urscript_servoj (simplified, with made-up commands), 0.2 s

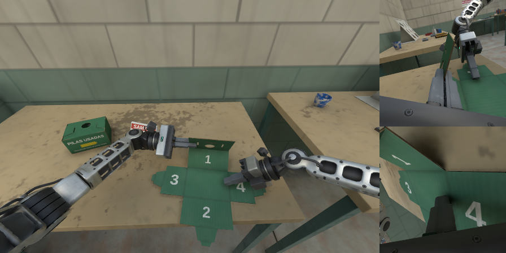R joints 60 54 -92 99 -61 38 17, 400 -98 16, 0 76 -64, 0 -64 -76, 0. L joints 34 25 -39 69 130 -67 61, 482 29 101, 0 -100 -1, -91 1 -42, 1. Torso joints 408. Base. Camera 124 8 489, 75 7 -65, 9 -100 0
right: servoj([1.0525, 0.9345, -1.6022, 1.7363, -1.0638, 0.6594, 0.3012])
right: rq_move(255)
left: servoj([0.5861, 0.4361, -0.6861, 1.2086, 2.2680, -1.1769, 1.0635])
left: rq_move(252)
set_torso([0.408])
set_base([0.000, 0.000, 0.0000])

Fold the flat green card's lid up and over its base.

right: servoj([1.0511, 0.9298, -1.6073, 1.7379, -1.0700, 0.6548, 0.3061])
left: servoj([0.4534, 0.4635, -0.6072, 1.3870, 2.1924, -1.1388, 0.7104])
set_base([0.000, 0.000, -0.0001])
